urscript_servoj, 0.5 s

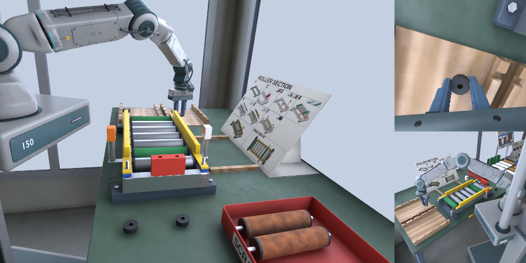R joints -41 70 34 61 -38 58 -57, 421 561 38, 0 1 -100, -73 -69 -1, 27. Torso joints 572. Base. Camera 601 -544 367, -7 94 -34, 99 11 9
servoj([-0.7180, 1.2214, 0.5946, 1.0682, -0.6571, 1.0180, -1.0030])
rq_move(192)
set_torso([0.572])
set_base([0.000, 0.000, 0.0000])

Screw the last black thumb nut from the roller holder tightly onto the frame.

servoj([-0.5708, 1.1018, 0.8097, 1.2059, -0.7801, 1.1375, -1.7855])
rq_move(205)
set_base([0.000, 0.000, -0.0004])
